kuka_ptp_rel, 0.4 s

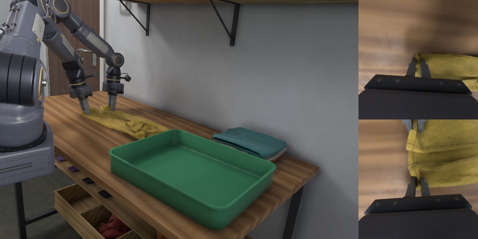R joints -68 82 -29 65 7 48 47, 428 239 16, 24 -5 -97, 9 -99 7, 13. L joints 7 55 -1 73 -18 58 9, 556 246 15, -11 -9 -99, 8 -99 8, 12. Torso joints 507. Base. Camera -84 -912 392, 65 70 -30, 75 -66 8

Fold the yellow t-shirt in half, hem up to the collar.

R: PTP_REL {A1 -0.06, A2 -0.18, A3 0.08, A4 0.30, A5 0.07, A6 -0.42, A7 -0.01}
R: GRIP(4.4)
L: PTP_REL {A1 -0.09, A2 -0.26, A3 -0.16, A4 0.43, A5 -0.02, A6 -0.52, A7 0.44}
L: GRIP(4.1)
